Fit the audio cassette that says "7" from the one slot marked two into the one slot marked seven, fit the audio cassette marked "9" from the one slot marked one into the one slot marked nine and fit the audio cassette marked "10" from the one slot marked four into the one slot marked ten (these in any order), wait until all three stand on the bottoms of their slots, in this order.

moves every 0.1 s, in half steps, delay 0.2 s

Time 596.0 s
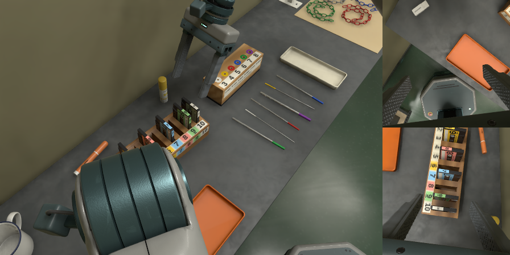C555 R501644381470591471430500571084e602582427 L492622270501600500492500600128e530574196

hold
hold
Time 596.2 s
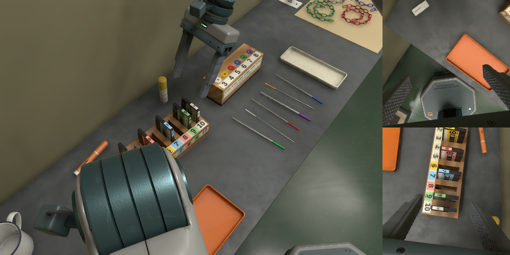C555 R501644381470591471430500571084e602582427 L492622270500600500492500600128e530574196

hold
hold
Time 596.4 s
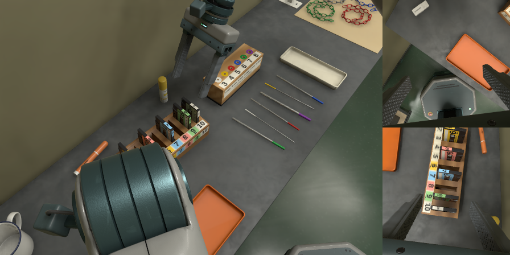C555 R501644381470591471430500571084e602582427 L492622270500600500492500600128e530574196

hold
hold
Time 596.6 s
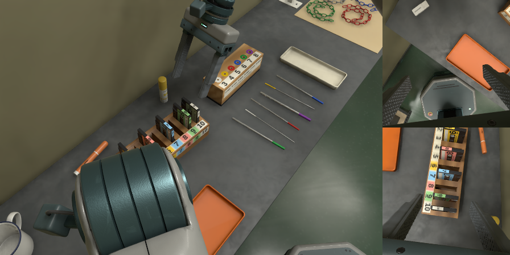C555 R501644381470591471430500571084e602582427 L492622270500600500492500600128e530574196

hold
hold
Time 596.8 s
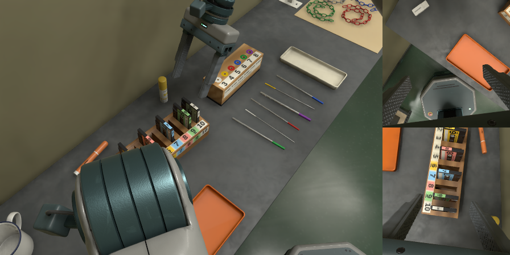C555 R501644381470591471430500571084e602582427 L492622270500600500492500600128e530574196

hold
hold
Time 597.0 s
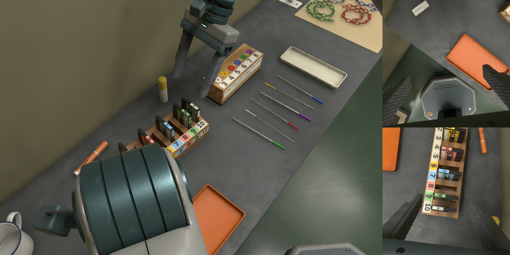C555 R501644381470591471430500571084e602582427 L492622270500600500492500600128e530574196

done
